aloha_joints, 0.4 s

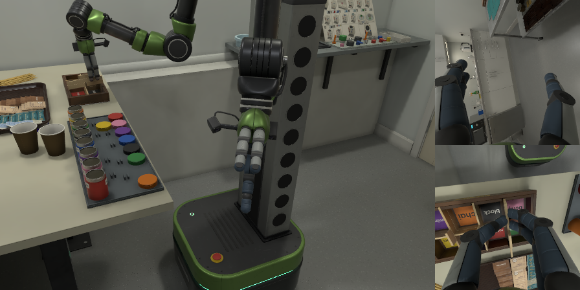R joints 19 7 107 -31 -105 -121, 451 -383 833, -8 17 -98, 0 99 17, 0, tips 0 -8 144, 12 7 146, -12 7 145. L joints 58 -9 134 0 -102 0, 323 599 952, 48 75 -45, -25 -38 -89, 126, tips 0 75 145, 12 -74 147, -12 -74 147. Torso joints 588. Base. Camera 573 1020 1306, -36 -79 -50, -91 41 3
[1.006, -0.157, 2.333, 0.004, -1.775, -0.006, 1.00, 0.000, 0.075, 0.145, 0.012, -0.074, 0.147, -0.012, -0.074, 0.147, 0.324, 0.115, 1.872, -0.540, -1.827, -2.110, 0.00, 0.000, -0.008, 0.144, 0.012, 0.007, 0.146, -0.012, 0.007, 0.145, 0.588, 0.000, 0.000, 0.000]

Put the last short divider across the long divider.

[1.006, -0.157, 2.333, 0.003, -1.775, -0.006, 1.00, 0.000, 0.075, 0.145, 0.012, -0.074, 0.147, -0.012, -0.074, 0.147, 0.296, 0.102, 1.863, -0.593, -1.803, -2.088, 0.00, 0.000, 0.021, 0.126, 0.012, -0.019, 0.130, -0.012, -0.018, 0.131, 0.588, 0.000, 0.000, 0.000]
